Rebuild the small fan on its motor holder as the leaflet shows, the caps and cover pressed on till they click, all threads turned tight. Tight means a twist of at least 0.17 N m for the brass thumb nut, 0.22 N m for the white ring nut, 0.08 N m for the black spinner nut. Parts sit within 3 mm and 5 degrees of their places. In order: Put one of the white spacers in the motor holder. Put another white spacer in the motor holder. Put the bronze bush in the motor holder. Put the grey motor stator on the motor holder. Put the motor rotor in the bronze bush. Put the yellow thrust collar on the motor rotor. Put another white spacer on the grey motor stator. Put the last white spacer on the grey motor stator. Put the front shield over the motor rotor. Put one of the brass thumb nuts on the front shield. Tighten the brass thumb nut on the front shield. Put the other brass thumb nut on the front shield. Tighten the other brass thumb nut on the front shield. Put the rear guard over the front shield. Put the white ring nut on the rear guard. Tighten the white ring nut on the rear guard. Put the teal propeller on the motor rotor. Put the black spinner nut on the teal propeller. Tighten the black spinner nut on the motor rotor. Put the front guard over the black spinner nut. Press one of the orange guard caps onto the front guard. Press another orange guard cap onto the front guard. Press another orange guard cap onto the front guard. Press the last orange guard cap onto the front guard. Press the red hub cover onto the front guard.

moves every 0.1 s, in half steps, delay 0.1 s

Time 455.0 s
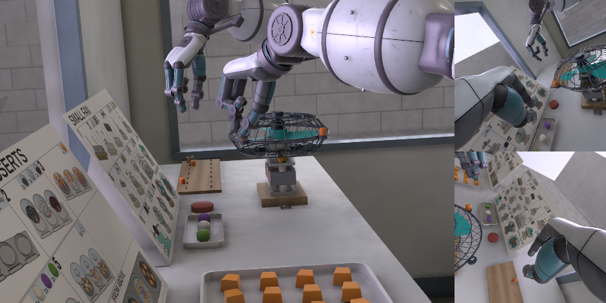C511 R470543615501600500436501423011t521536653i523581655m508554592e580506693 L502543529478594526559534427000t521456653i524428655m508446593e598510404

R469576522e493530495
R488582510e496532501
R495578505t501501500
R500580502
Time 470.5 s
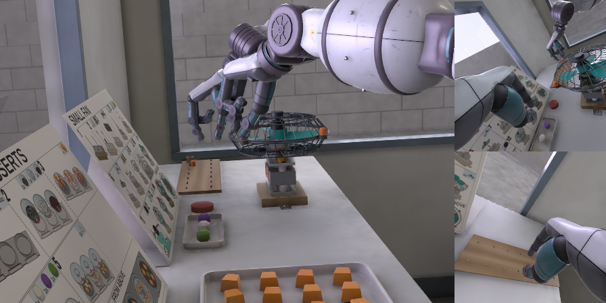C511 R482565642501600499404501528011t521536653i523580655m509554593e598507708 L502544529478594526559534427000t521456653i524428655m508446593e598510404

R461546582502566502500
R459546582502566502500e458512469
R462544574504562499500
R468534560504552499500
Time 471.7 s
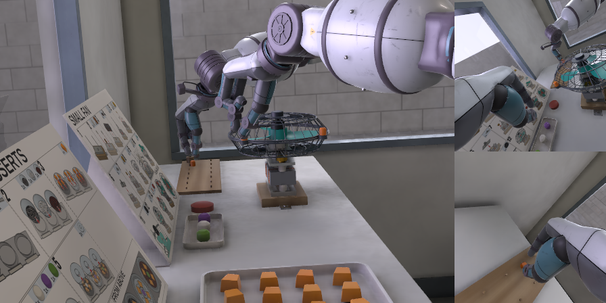C511 R469580668500600500448500585010t521536653i523580655m509554593e586513699 L502543529478594526559534427000t521456653i524428655m508446593e598510404

R502534500e498508498
R500530500
hold
R500506500
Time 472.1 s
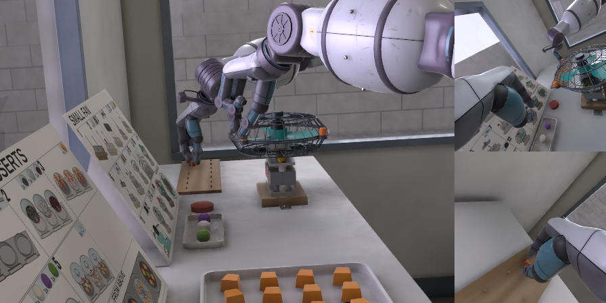C511 R469586668500600500448500585010t521536653i523580655m509554593e585515699 L502543529478594526559534427000t521456653i524428655m508446593e598510404

R500500500
hold
hold
Rt500504500i500496500
Rt500505500i501494500
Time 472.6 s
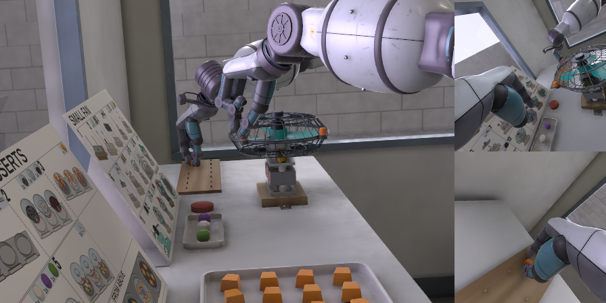C511 R469586668500600500448500585009t521537653i523579655m509554593e585515699 L502543529478594526559534427000t521456653i524428655m508446593e598510404

Rt500505500i501494500
Rt500505500i501494500
Rt500505500i500494500
Rt500501499i500497499
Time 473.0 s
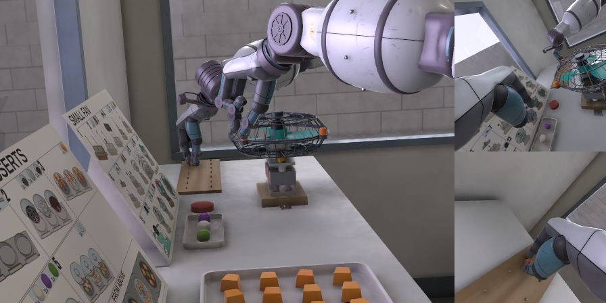C511 R469586668500600500448500585001t521542654i524573656m509554593e585515699 L502543529478594526559534427000t521456653i524428655m508446593e598510404

Rt501503498i501496498m500500497
Rm500499496
R500492500t501506499i501495499
R500480500m500500496
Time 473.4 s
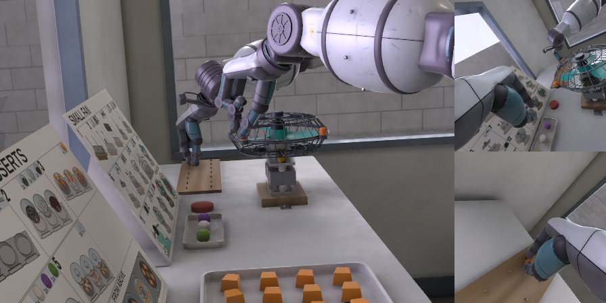C511 R469586668500600500448500585001t521542653i524572655m509554589e586515699 L502543529478594526559534427000t521456653i524428655m508446593e598510404

R500464500
R500454500
R500460500
R500478500
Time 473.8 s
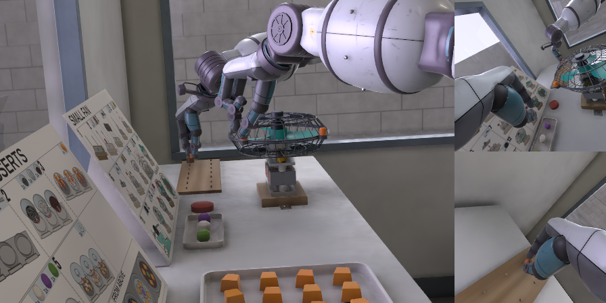C511 R469578668500600500448500585001t521542653i524572655m509554586e586512699 L502543529478594526559534427000t521456653i524428655m508446593e598510404

hold
hold
hold
Re498492498
